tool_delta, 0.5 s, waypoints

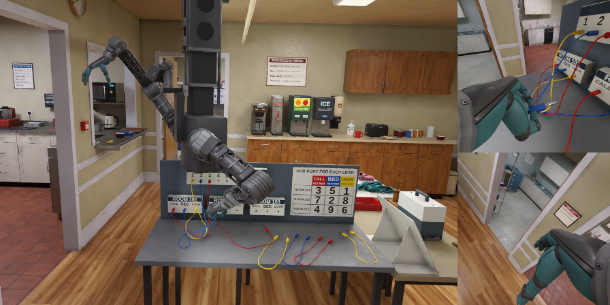R -669 2 1760, 0 100 0, -94 0 -35, 96, tips 15 -12 123, 21 106 124, 4 106 125, -13 107 122. L -50 672 1655, 4 87 49, 100 0 -9, 3, tips 18 -34 106, 18 -59 107, 7 -45 62, -10 -44 55. Base. Camera 812, 0 19 98, 100 -3 0

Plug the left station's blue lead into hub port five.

R500500500 L618532482503500495497t501491495i502509494m500500500r500500500 B500500500
